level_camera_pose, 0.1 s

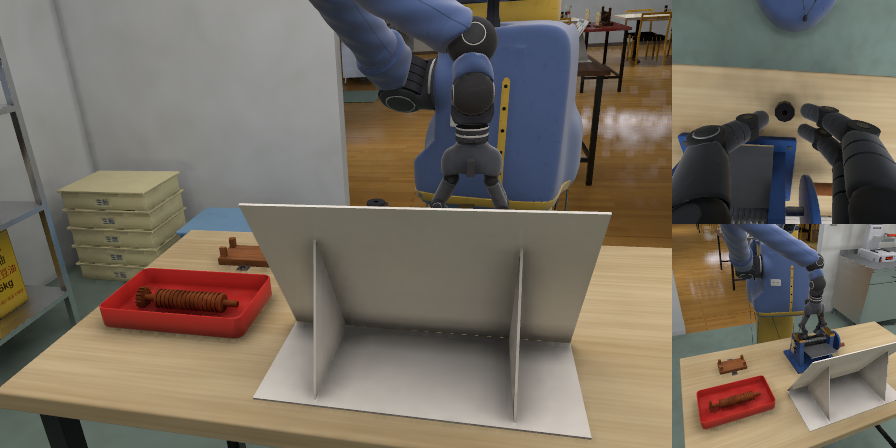R 235 440 1012, 0 100 -1, 97 0 -25, 40, tips 0 -32 177, 15 31 178, -15 30 178. Camera 492, -3 38 93, 100 7 0
R559610503500600499597500475040t500500500i500500500m500500500

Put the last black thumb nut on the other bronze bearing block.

R559612503500600499597500475040
